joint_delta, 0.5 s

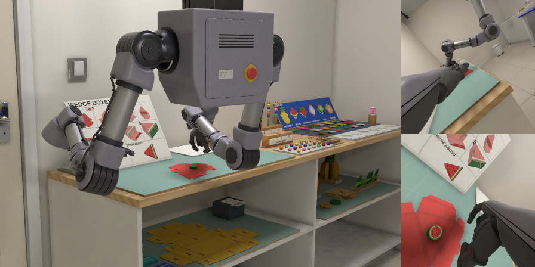R joints 3 -7 113 -24 -80 0, 466 -307 869, -5 -25 -97, 98 -18 0, 26, tips 16 18 108, 23 75 110, 5 43 74, -11 40 66, -27 38 59. L joints -3 22 122 79 -94 -60, 354 164 877, 0 -34 -94, -1 94 -34, 29, tips 56 -104 74, 30 -143 97, 5 -153 102, -20 -145 98, -44 -122 85. Torso joints 453. Base. Camera -1188 952 1297, 79 -59 -17, -60 -80 0

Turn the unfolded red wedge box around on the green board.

R499499500500500499500t500500500i500500500m500500500r500500500l500500500 L499501501501501500500i500500500m500499499r500500501l500500500 B496502504
